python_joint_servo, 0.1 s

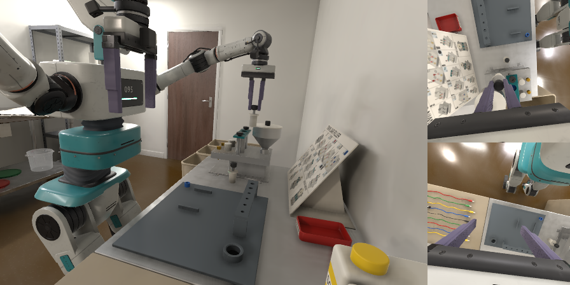R joints 144 55 -105 112 129 -106 58, 330 -253 347, 0 0 -100, 0 100 0, 128. L joints 122 19 -115 46 -60 103 -71, 579 230 326, -1 1 -100, -100 8 1, 26. Torso joints 353. Base. Camera 618 -711 394, -21 95 -24, 97 22 6
right.servo_j([2.509, 0.968, -1.835, 1.953, 2.255, -1.857, 1.016])
right.gripper.move(0.128)
left.servo_j([2.135, 0.337, -2.002, 0.797, -1.041, 1.799, -1.245])
left.gripper.move(0.026)
torso.move(0.353)
base.move(0.000, 0.000, 0.000)

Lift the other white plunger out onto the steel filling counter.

right.servo_j([2.511, 0.967, -1.834, 1.950, 2.257, -1.859, 1.015])
left.servo_j([2.080, 0.329, -2.050, 0.903, -1.013, 1.655, -1.167])
left.gripper.move(0.000)
